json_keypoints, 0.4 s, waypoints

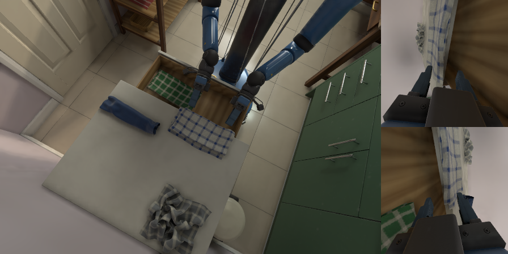R 508 -90 782, 93 9 -37, 37 4 93, 55. L 507 101 783, 93 -7 -37, -37 3 -93, 55. Base. Camera 845 3 1521, -30 -6 -95, -45 89 8
{"right": {"points": [397.2, -100.7, 826.4, 494.4, -91.4, 747.1, 522.0, -88.5, 817.3]}, "left": {"points": [396.3, 109.2, 827.1, 493.5, 101.9, 747.7, 521.3, 99.8, 817.5]}, "base": [0.0, 0.0, 0.000]}

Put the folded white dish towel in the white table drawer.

{"right": {"points": [415.6, -100.5, 825.4, 512.9, -91.3, 746.2, 540.5, -88.5, 816.4]}, "left": {"points": [414.7, 109.2, 825.9, 511.8, 101.9, 746.5, 539.7, 99.8, 816.2]}, "base": [0.0, 0.1, 0.000]}
